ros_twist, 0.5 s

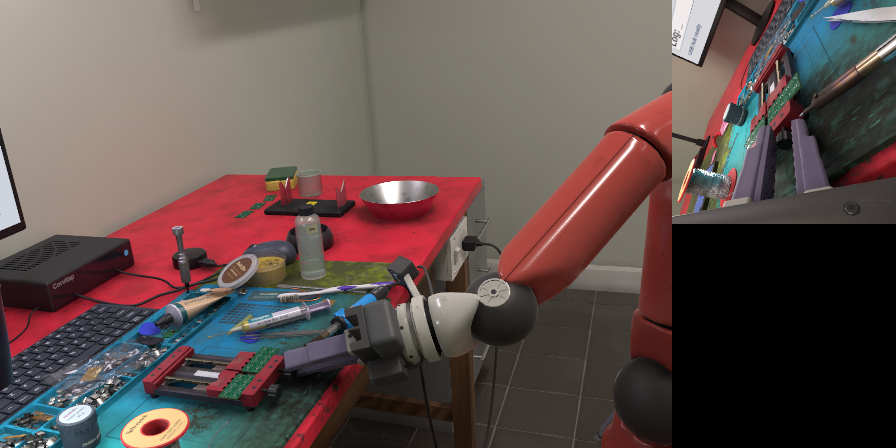R 432 288 23, 93 29 -24, 3 -70 -71, 15. Camera 101 863 402, 40 -86 -32, -91 -39 -10

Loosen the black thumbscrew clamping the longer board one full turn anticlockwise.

twist: {linear: {x: 0.000, y: 0.010, z: 0.006}, angular: {x: -1.08, y: -0.06, z: -0.01}}
gripper: {position: 0.008}
